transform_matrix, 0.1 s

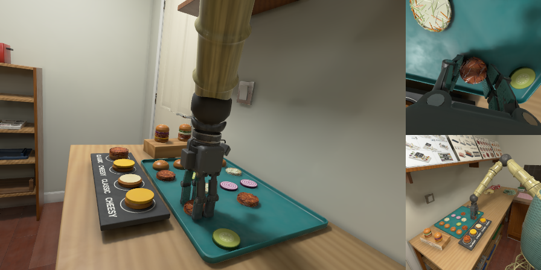R 679 -158 24, 0 0 -100, -6 -100 0, 52. Base. Camera 415 -539 285, 54 81 -21, 84 -53 14
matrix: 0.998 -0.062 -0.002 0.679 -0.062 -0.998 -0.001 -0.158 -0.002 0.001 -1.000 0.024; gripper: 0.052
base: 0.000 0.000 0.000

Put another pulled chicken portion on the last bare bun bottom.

matrix: 0.998 -0.062 -0.002 0.679 -0.062 -0.998 -0.002 -0.158 -0.002 0.002 -1.000 0.024; gripper: 0.049
